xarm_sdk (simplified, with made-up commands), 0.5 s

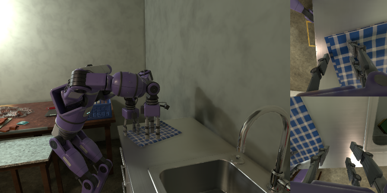R 664 -214 1028, 0 0 -100, 34 -94 0, 59. L 465 -73 935, -2 -3 -100, 62 78 -4, 59. Camera 942 -1040 1463, -35 90 -26, 94 35 -2
right.set_servo_cartesian([664.1, -214.1, 1028.5, 179.9, -0.1, 19.9])
right.set_gripper_position(390)
left.set_servo_cartesian([465.0, -73.5, 935.3, -177.9, -0.1, 141.4])
left.set_gripper_position(394)

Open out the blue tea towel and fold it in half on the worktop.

right.set_servo_cartesian([664.3, -214.2, 1028.1, 179.9, -0.1, 19.9])
left.set_servo_cartesian([468.5, -69.5, 933.3, -177.0, -0.1, 141.9])
left.set_gripper_position(334)
